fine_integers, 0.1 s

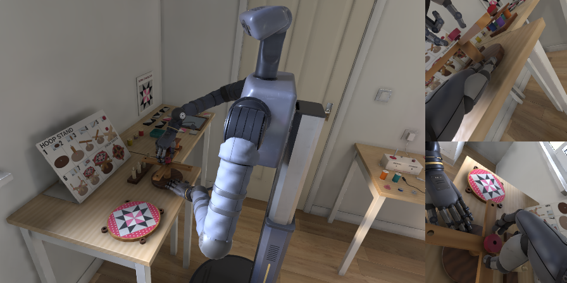R 448 -120 978, 1 -1 -100, 28 96 0, 51, tips 15 14 124, 23 80 126, 6 80 125, -10 40 65, -21 40 59. L 333 -36 826, 24 -19 -95, -73 61 -31, 31, tips 56 -104 74, 27 -145 95, 4 -153 102, -18 -145 97, -40 -124 84. Base. Camera 23 831 1650, 19 -86 -48, -96 -25 8
44783,-11955,97847,4449,31033,-79,5114,1509,1383,12416,2339,8005,12557,645,7990,12500,-989,4048,6511,-2141,3977,5853,33255,-3610,82582,-12598,26960,-4182,3055,5576,-10362,7397,2701,-14511,9527,425,-15323,10182,-1802,-14518,9715,-3992,-12376,8447,0,0,0

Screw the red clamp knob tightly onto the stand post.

44782,-11959,97835,-1421,31398,-56,5141,1519,1313,12425,2343,8105,12551,643,7995,12495,-991,4052,6587,-2141,3877,5953,33055,-3377,81984,-12721,27131,-3778,1585,5611,-10354,7408,2692,-14517,9540,450,-14069,11364,-1807,-14533,9719,-4007,-12482,8363,7,0,-3
